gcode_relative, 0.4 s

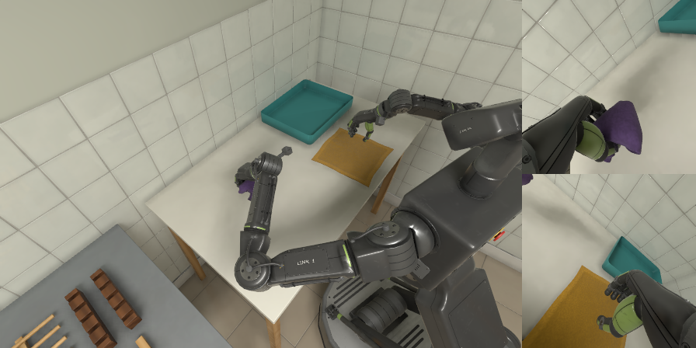R 473 -171 952, -1 0 -100, 96 30 -1, 38, tips 15 20 125, 21 73 125, 4 73 125, -12 74 122, -28 76 109. L 517 307 937, 1 0 -100, -98 -20 -1, 26, tips 15 -25 124, 21 -65 125, 4 -66 125, -12 -60 122, -28 -62 110. Base. Camera -66 591 1722, 58 -32 -75, -54 -84 -6

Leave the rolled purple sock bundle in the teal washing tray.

T1 G91 G1 X0.0 Y-0.2 Z-0.1 A0.0 B0.0 C0.0 S37.9
T2 G91 G1 X0.0 Y0.0 Z0.0 A0.0 B0.0 C0.0 S25.3
M100 (base) 15.2 -6.6 -2.3
